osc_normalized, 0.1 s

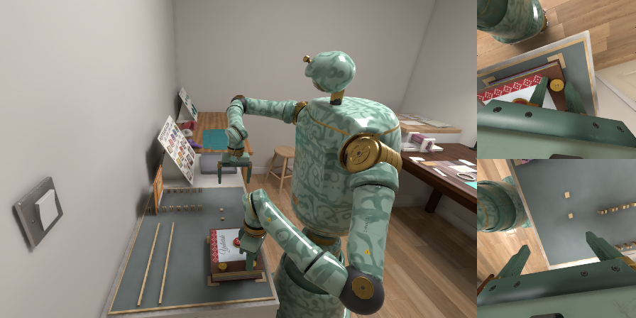R 387 -113 953, 1 0 -100, 100 -1 1, 110. L 366 241 870, 0 1 -100, 51 86 1, 34. Base. Camera 504 763 1462, -13 -90 -42, -99 13 5

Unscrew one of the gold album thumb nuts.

[0.000, 0.000, 0.000, 0.000, 0.000, 0.000, -1.00, 0.000, 0.000, 0.000, 0.002, 0.009, -0.304, 0.38, 0.000, 0.000, 0.000]
